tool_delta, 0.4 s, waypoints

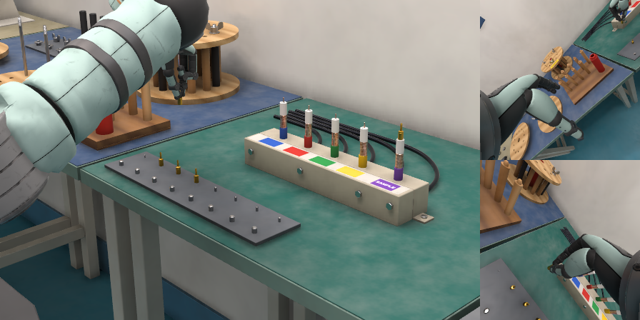R -111 408 1315, 0 100 0, 61 0 79, 0, tips 12 32 105, 14 44 105, 5 37 58. L -519 254 1428, 0 100 0, -75 0 -66, 81, tips 13 10 103, 18 -89 104, 3 -90 105. Base. Camera 544, -1 38 93, 100 2 0

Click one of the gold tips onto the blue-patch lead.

R400558477500500517500t501504498i501495498m500500501 L500500500 B500500500
